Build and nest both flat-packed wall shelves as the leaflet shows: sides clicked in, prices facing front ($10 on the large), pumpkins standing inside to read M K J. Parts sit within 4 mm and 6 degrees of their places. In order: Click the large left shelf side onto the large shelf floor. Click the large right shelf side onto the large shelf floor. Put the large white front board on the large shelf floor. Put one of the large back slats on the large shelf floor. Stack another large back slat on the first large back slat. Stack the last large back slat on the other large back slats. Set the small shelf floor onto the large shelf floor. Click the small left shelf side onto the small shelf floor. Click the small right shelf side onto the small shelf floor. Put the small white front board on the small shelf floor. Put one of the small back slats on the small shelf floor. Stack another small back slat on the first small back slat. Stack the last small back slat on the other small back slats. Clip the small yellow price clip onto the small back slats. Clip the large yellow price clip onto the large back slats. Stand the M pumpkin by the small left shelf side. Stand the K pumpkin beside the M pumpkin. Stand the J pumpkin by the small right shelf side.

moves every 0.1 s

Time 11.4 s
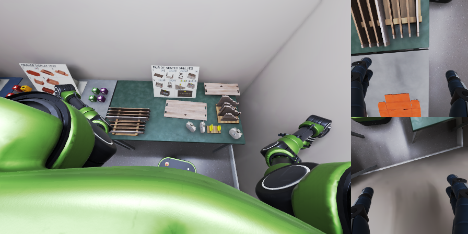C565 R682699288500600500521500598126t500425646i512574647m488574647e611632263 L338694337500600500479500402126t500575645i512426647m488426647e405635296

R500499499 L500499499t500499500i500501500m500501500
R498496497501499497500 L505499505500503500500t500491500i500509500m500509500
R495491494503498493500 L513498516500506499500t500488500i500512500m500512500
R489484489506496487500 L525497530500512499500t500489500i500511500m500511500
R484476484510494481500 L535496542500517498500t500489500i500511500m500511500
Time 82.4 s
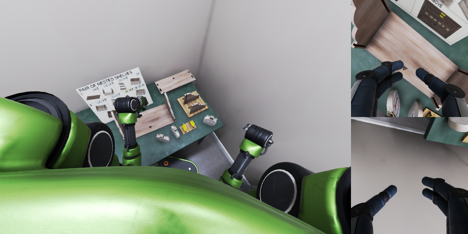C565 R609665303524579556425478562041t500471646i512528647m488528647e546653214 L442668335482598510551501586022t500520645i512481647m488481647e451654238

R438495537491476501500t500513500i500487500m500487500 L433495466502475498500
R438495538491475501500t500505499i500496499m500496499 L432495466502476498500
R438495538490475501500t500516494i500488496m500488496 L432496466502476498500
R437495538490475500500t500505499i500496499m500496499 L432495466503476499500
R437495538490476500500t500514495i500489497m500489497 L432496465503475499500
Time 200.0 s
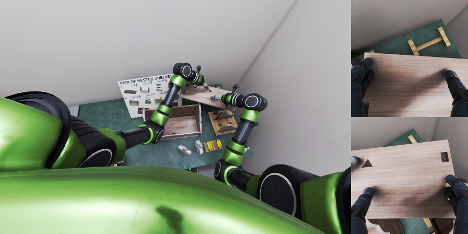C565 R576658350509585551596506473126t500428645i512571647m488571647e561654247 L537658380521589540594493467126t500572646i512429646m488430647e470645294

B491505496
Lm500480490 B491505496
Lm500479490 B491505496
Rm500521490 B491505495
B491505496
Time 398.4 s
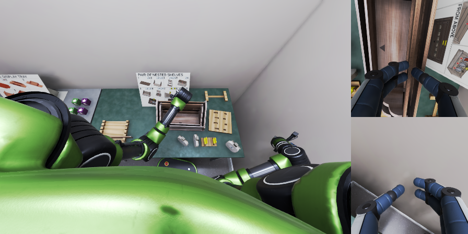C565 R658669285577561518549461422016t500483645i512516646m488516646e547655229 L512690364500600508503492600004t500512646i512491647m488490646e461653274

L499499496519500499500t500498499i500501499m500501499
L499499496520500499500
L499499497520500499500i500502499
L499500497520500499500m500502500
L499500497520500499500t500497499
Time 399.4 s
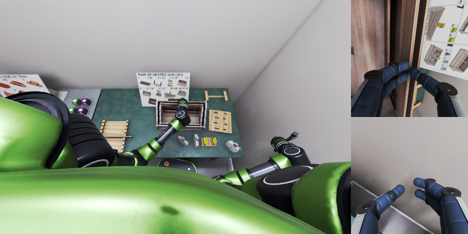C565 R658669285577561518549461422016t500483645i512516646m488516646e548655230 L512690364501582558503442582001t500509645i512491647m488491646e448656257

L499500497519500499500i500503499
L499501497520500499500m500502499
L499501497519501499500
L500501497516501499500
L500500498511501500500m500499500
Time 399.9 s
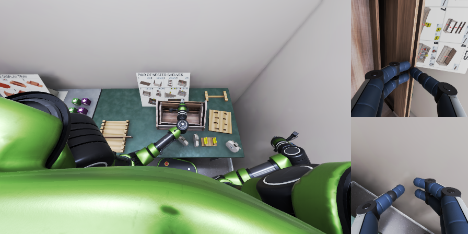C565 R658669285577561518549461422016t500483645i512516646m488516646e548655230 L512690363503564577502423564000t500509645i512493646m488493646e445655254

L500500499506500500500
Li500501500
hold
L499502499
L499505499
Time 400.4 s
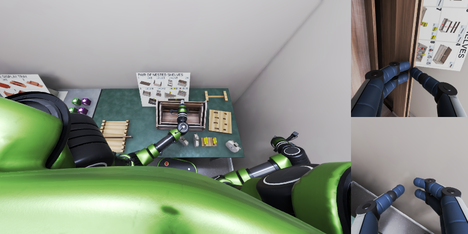C565 R658669285577561518549461422016t500483645i512516646m488516646e548655230 L512690363503560580502420560000t500509645i512493646m488492646e445655254

L499509499
L499511499
L499514499i500499501
L499516499
L499518499
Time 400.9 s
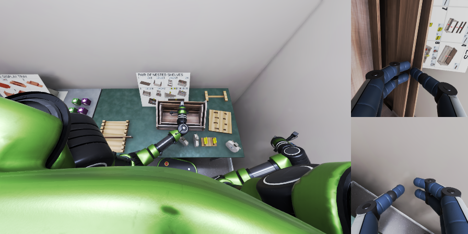C565 R658669285577561518549461422016t500483645i512516646m488516646e548655230 L512695363503560580502420560000t500509645i512492647m488492646e445655254

L499519499i500498500
L499520499499500500500
L499522500t500501500m500499500
L499522500498500500500m500499501
L499521500498500500500m500499501
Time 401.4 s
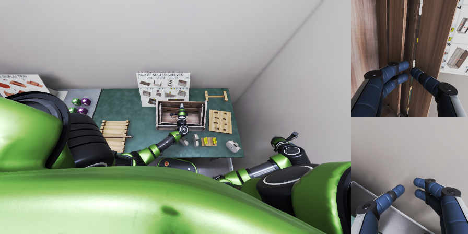C565 R658669285577561518549461422016t500483645i512516646m488516646e548655230 L512703363502561579502421561002t500510645i512491647m488491646e447655256

L500518500498500500500
L500514499
L500509499
L499504499
hold
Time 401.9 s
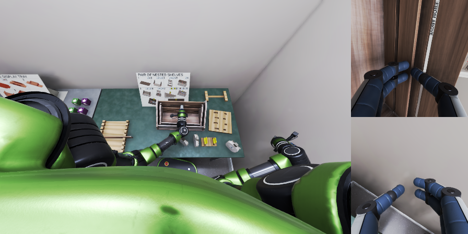C565 R658669285577561518549461422016t500483645i512516646m488516646e548655230 L512709363502562578502422562003t500511645i512491647m488491647e449656257

hold
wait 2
L499498496t500506501i500494500m500494500
L499495491t500507501
L499488486t500506500
L499481483t500502500m500498500
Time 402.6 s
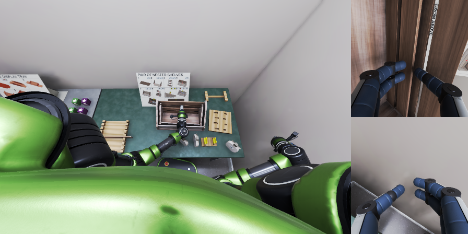C565 R658669285577561518549461422016t500483645i512516646m488516646e548655230 L512707360502563578502422563015t500517646i512485647m488485647e447656256

L499477482t500499500
L498478483t500499500
L499484489
hold
L499496498
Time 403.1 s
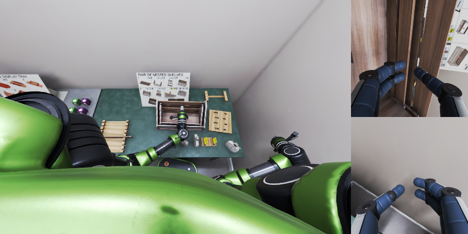C565 R658669285577561518549461422016t500483645i512516646m488516646e548655230 L512700356502563578502422562015t500517646i512485647m488485647e443655253

hold
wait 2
L490498496500496494500
L479497493501491487500
L464494489503484477500
L451492487505478469500
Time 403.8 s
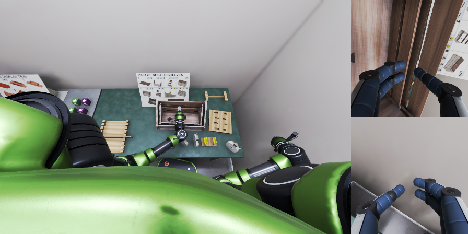C565 R658669285577561518549461422016t500483645i512516646m488516646e547655230 L507700354503562579488422562015t500516646i512485647m488485647e439655251

L440488485507473462500
L434486485509469458500
L431483485512467456500
L430482487515465456500
L431481489517464457500
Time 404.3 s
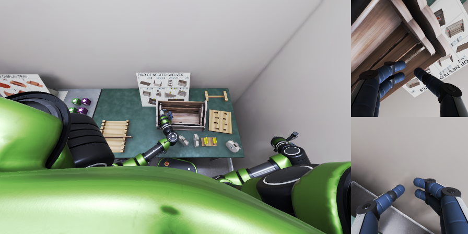C565 R658669285577561518549461422016t500483645i512516646m488516646e548655230 L482694349502549587427441535015t500516646i512485647m488485647e430652242

L433482490519463458500
L436484491520462459500
L438486492521462461500
L441489492521462463500
L443490492522461465500
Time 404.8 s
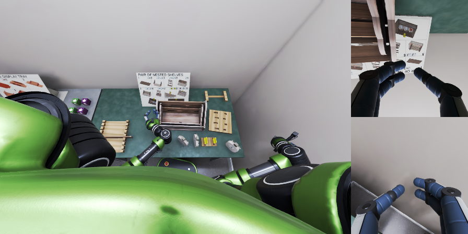C565 R658669285577561518549461422016t500483645i512516646m488516646e548655230 L455687346478529593402491480015t500516646i512485647m488485647e429651235

L446493492522461466500
L449495492523460468500
L451498491523460469500
L454500490522460471500
L456502489522460472500
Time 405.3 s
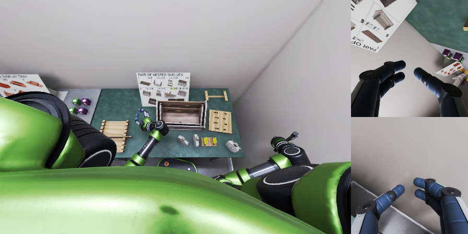C565 R658669285577561518549461422016t500483645i512516646m488516646e548655230 L434685342441520578434544439015t500516646i512485647m488485647e436652235

L459503489522460473500
L461504488523460474500
L464505488523460474500
L466505488523460475500
L468505488523460475500
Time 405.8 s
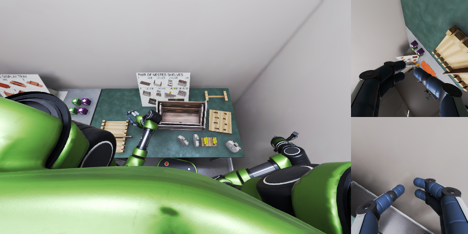C565 R658669285577561518549461422016t500483645i512516646m488516646e548655230 L417687337415528544493578438015t500516646i512485647m488485647e444654240

L469505488523459475500
L471506488523459476500
L472505488524459476500
L473505487525459476500
L473505486525459477500
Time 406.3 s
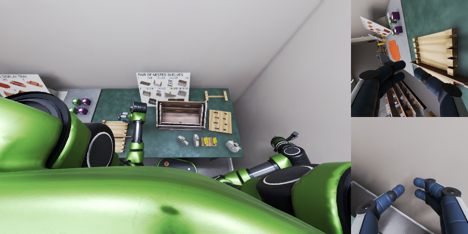C565 R658669285577561518549461422016t500483645i512516646m488516646e548655230 L406690331413549506547586479015t500516646i512485647m488485647e449655246

L472506485525459477500
L471507483525459478500
L471508482524458479500
L470510480523457479500
L469511480522456479500
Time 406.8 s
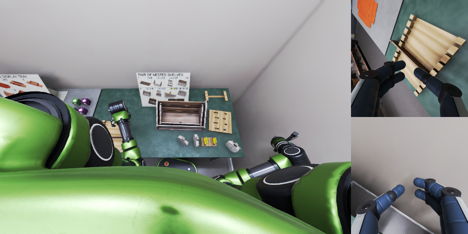C565 R658669285577561518549461422016t500483645i512516646m488516646e548655230 L395694324437576483566564540015t500516646i512485647m488485647e452655249

L467512480522456480500
L467512480521456480500
L466511480521456480500
L465509480520456480500
L465506481519459481500
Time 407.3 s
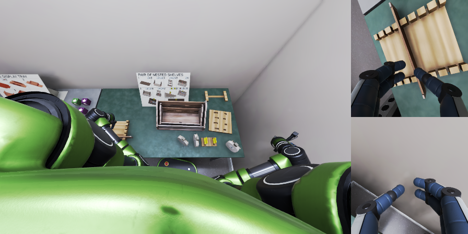C565 R658669285577561518549461422016t500483645i512516646m488516646e548655230 L382699317475595481538528588015t500516646i512485647m488485647e452655254

L468504482517463483500
L474502485514470487500
L480501488511477490500
L488500492507486494500
hold
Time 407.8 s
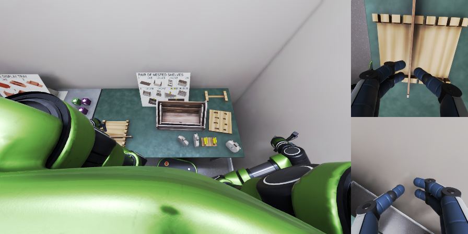C565 R658669285577561518549461422016t500483645i512516646m488516646e548655230 L373701312499600494502506600015t500516646i512485647m488485647e449656257

hold
L500500499
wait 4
L501500499
hold
L501500499
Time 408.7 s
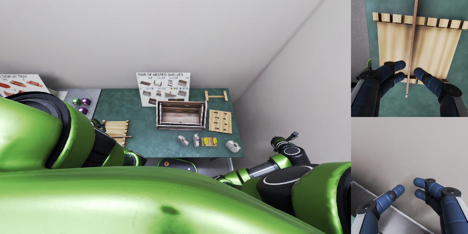C565 R658669285577561518549461422016t500483645i512516646m488516646e548655230 L373701311500600495500505600015t500516646i512485647m488485647e449656257

L501500499
hold
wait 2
R500502499 L500502499
R500509499e500509500 L500509499e500509500
R500518499e500518500 L500518499e500518500
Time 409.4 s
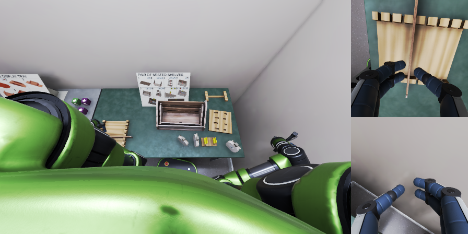C565 R658669285577561518549461422016t500483645i512516646m488516646e548654230 L373702311500600495500505600015t500516646i512485647m488485647e449655257

R500525499e500526500 L500525499e500526500
R500525499e501528500 L500525499e500527500
R500520499e501522500 L500520499e500522500
R500512499
hold
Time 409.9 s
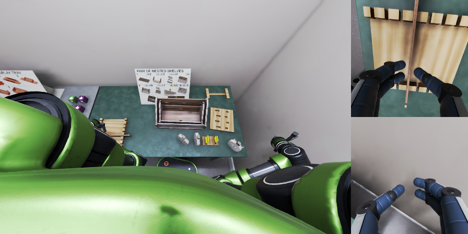C565 R658669285577561518549461422016t500483645i512516646m488516646e548655230 L373701311500600495500505600015t500516646i512485647m488485647e449655257

hold
hold
hold
L500506500
L500512500
L500512499
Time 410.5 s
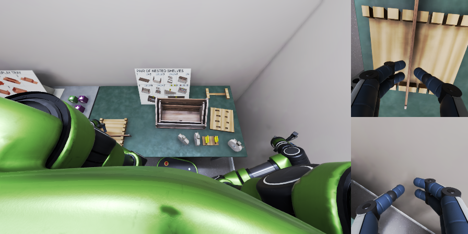C565 R658669285577561518549461422016t500483645i512516646m488516646e548655230 L373703311500600495500505600015t500516646i512485647m488485647e449656257

L500507499
hold
hold
hold
L500508499
L500517499
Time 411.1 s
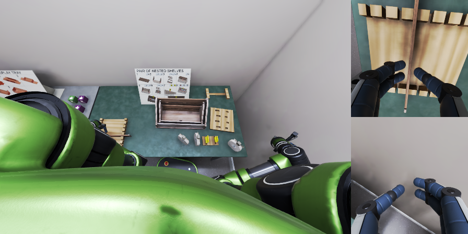C565 R658669285577561518549461422016t500483645i512516646m488516646e548655230 L373705311500600495500505600015t500516646i512485647m488485647e449656257

L500522499
L500523499
L500521499
L500520499
L500513500
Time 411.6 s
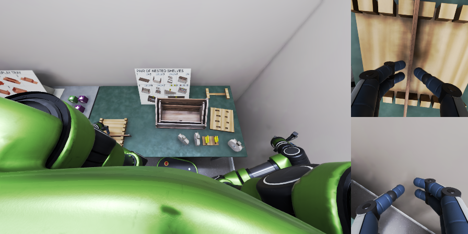C565 R658669285577561518549461422016t500483645i512516646m488516646e548655230 L373714311500600495500505600015t500516646i512485647m488485647e449656257

hold
L500502500
Lt500495500i500505500m500504500
Lt500494500i500506500m500505500
Lt500494500i500506500m500505500
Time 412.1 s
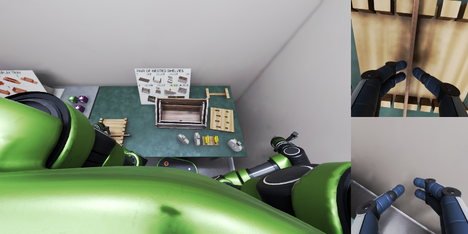C565 R658669285577561518549461422016t500483645i512516646m488516646e548655230 L373716311500600495500505600008t500513646i512488647m488488647e449656257

Lt500494500i500507500m500505500
Lt500499500i500502499m500505500
Lt500494497i500505497m500504498
Lt500486493i500511494m500509495
L500500499t500479488i500516492m500514492
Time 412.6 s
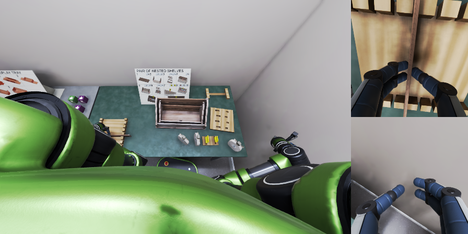C565 R658669285577561518549461422016t500483645i512516646m488516646e548655230 L373716311500600495500505600002t500510646i512491647m488490647e449656257

Lt500479488i500517492m500516492
Lt500480489
Lt500481490
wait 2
L500488499
L500474499
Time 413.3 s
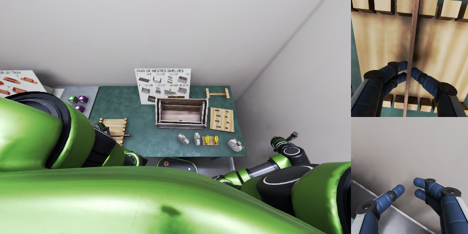C565 R658669285577561518549461422016t500483645i512516646m488516646e548655230 L373715311500600495500505600001t500509645i512491647m488491646e450656257

L500458500500500501500
L499448501499502502500
L497449509499510506500
L493455517498519512500
L490468526497527517500
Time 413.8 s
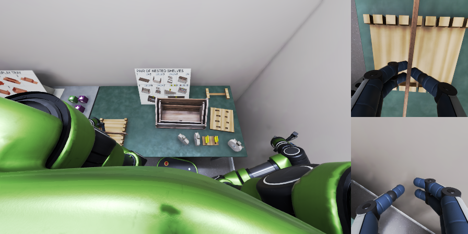C565 R658669285577561518549461422016t500483645i512516646m488516646e548655230 L372697314493600495508506600001t500509645i512491647m488491646e448656258

L488478531497532521500
L489484535497535522500
L490486537497536523500
L494486539497537523500
L496485541498537523500
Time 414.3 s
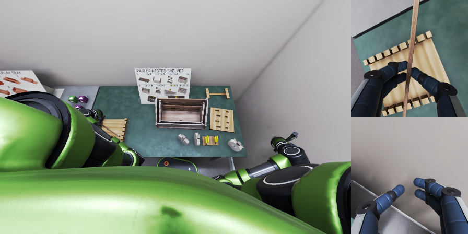C565 R658669285577561518549461422016t500483645i512516646m488516646e548655230 L367690327462593500549520585001t500509645i512491647m488491646e445655260

L500483543498537522500
L503482545499537522500
L507481547499537522500
L511481548499537522500
L516480548499538522500
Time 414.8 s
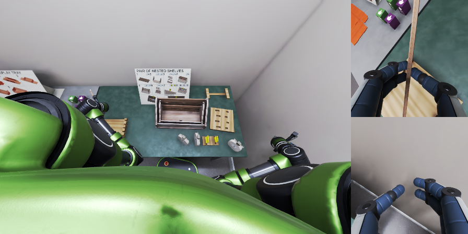C565 R658669285577561518549461422016t500483645i512516646m488516646e548655230 L368683347441577524575541551001t500509645i512491647m488491646e443655263

L520479549499538522500
L524479548499538521500
L528479548500537521500
L533480546500537521500
L537480546500538521500
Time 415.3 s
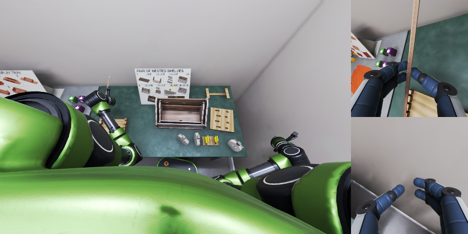C565 R658669285577561518549461422016t500483645i512516646m488516646e548655230 L377674367441560555575565510001t500509645i512491647m488491646e443655266

L541480544500538521500
L544481542500538521500
L548482539500538520500
L551483536500538520500
L554484533500538520500
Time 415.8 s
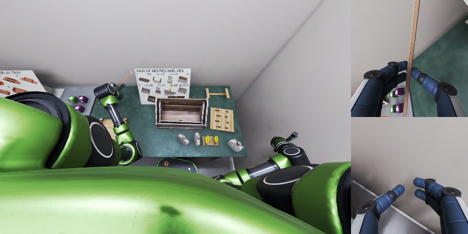C565 R658669285577561518549461422016t500483645i512516646m488516646e548655230 L395667385462545581549584476001t500509645i512491647m488491646e443654270

L557485530500538520500
L559487526500538520500
L561488523500538520500
L562489519501538520500
L563490516501538520500
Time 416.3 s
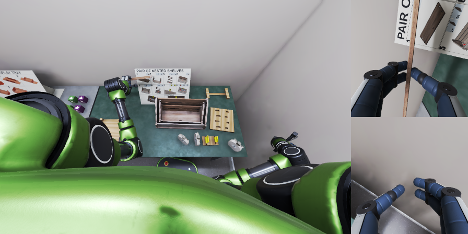C565 R658669285577561518549461422016t500483645i512516646m488516646e548655229 L420661396497539592506592461001t500509645i512491647m488491646e443654275

L564492512501538520500
L564493508501538520500
L564495504501537521500
L563496500501537521500
L562498496501538521500
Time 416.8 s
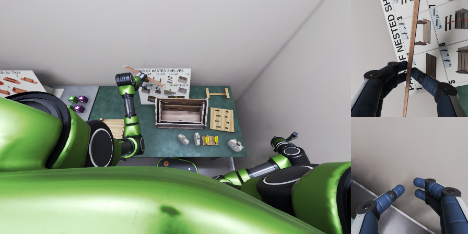C565 R658669285577561518549461422016t500483645i512516646m488516646e548655229 L447659400532543585460587471001t500509645i512491647m488491646e446653279

L560498493500538520500
L559499490500538520500
L557500488501538520500
L555501485501538521500t500482491i500518492m500517492
L552501483501538521500
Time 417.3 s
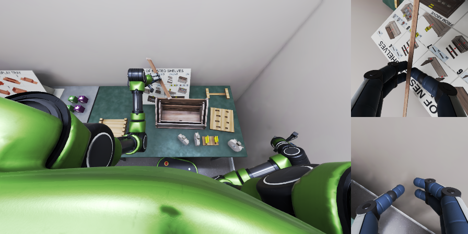C565 R658669285577561518549461422016t500483645i512516646m488516646e548655229 L471660396557556561429571501001t500509645i512491647m488491646e449652283

L549501480501537521500
L546502478502537521500
L543502477502537521500
L540501476502538521500
L537501475502538521500
